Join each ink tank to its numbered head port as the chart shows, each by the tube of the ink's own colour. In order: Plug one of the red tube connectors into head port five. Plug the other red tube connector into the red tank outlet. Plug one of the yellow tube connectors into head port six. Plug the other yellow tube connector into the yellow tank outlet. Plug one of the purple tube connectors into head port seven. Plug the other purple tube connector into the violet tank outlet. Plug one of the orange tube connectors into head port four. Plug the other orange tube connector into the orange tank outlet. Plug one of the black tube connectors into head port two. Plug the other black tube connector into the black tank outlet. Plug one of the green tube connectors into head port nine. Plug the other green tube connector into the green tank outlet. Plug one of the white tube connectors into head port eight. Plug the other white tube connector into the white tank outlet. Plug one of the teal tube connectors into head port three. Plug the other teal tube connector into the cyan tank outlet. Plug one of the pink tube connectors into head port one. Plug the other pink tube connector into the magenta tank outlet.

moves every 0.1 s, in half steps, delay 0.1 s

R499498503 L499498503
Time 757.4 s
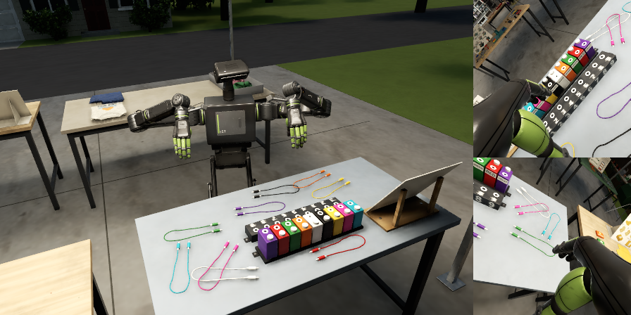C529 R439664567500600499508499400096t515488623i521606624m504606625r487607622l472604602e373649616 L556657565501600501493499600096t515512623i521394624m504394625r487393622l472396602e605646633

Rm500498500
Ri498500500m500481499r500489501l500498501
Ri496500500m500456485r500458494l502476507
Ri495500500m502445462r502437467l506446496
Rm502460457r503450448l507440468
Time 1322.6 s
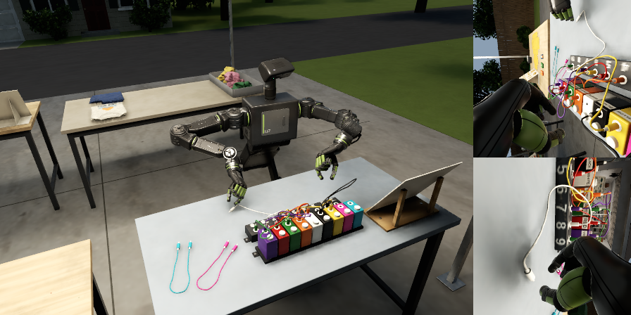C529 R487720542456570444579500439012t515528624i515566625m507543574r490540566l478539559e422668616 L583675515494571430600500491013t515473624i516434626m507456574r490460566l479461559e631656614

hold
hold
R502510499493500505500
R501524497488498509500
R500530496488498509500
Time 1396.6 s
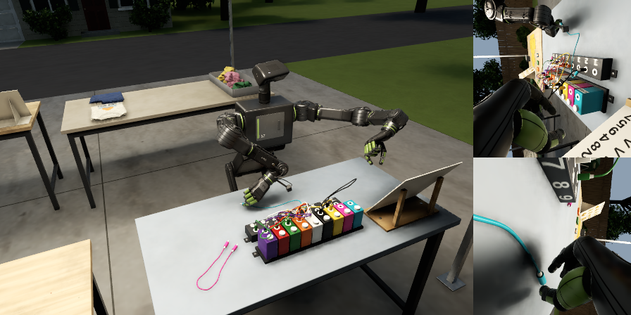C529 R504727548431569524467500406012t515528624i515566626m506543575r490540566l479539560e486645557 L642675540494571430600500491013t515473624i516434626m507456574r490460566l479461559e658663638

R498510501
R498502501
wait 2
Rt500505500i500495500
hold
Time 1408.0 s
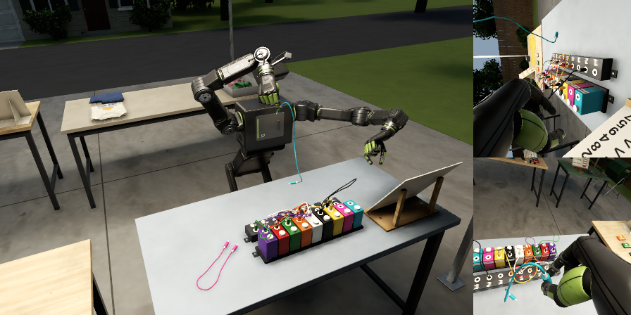C529 R539614559533594493480500402002t515534624i516558626m506545564r490543557l478541552e460603588 L641675540494571429600500491013t515473624i516434626m507456574r490460566l479461559e658663637

hold
hold
hold
hold
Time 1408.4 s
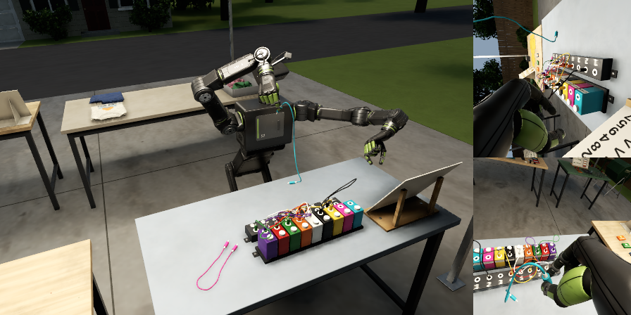C529 R539614559533594493480500402002t515534624i516558626m506545564r490543557l478541552e460603588 L641675540494571429600500491013t515473624i516434626m507456574r490460566l479461559e658663637

hold
hold
hold
hold
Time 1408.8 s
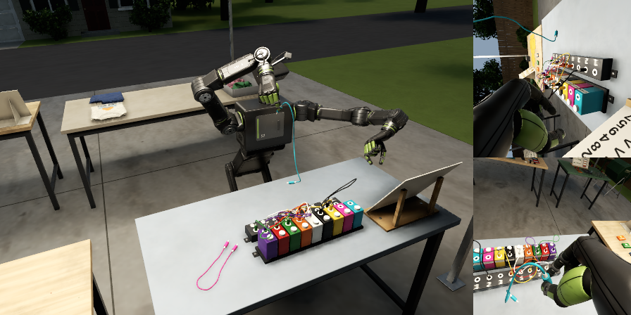C529 R539614559533594493480500402002t515534624i516558626m506545564r490543557l478541552e460603588 L641675540494571429600500491013t515473624i516434626m507456574r490460566l479461559e658663637

hold
hold
hold
hold
hold
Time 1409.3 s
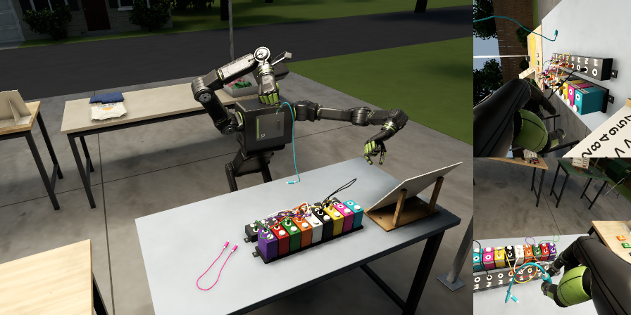C529 R539614559533594493480500402002t515534624i516558626m506545564r490543557l478541552e460603588 L641675540494571429600500491013t515473624i516434626m507456574r490460566l479461559e658663637

hold
hold
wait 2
R469502490500490500500
R440504478500480500500
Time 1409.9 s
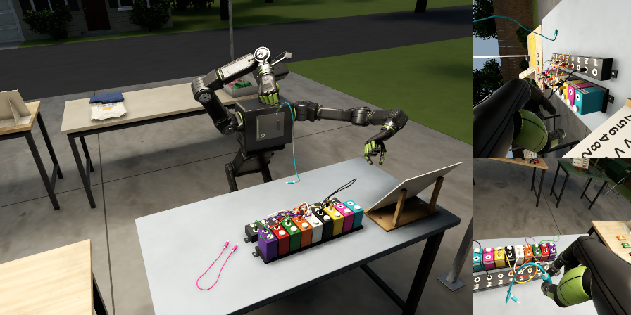C529 R539614558533594493481500402002t515534624i516558626m506545564r490543557l478541552e460603588 L642675540494571429600500491013t515473624i516434626m507456574r490460566l479461559e658663637

R415506468500472500500e422550491
R405508463500466500500e419558494
R402508462501464502500t501508498e425564494
R406506461501464502500t502509497i502491497m500500499l500500499e437562496
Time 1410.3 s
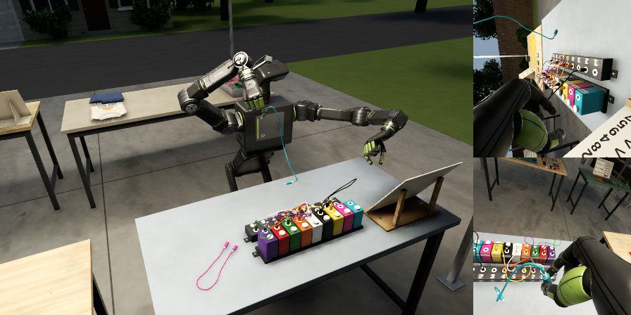C529 R521616551534594501503500400002t515534624i516558626m506545564r490543557l478541552e444613586 L641675540494571430600500491013t515473624i516434626m507456574r490460566l479461559e658663637

R406508461501464502500t502511497i502489496r500500499e444558500
R406508461501464502500t502512496i502488495e454552502
R405508463501464502500t502514496i502486495m500500499r500501499l500501499e465544503
R407508463498464501500t502516495i503485495e475536501
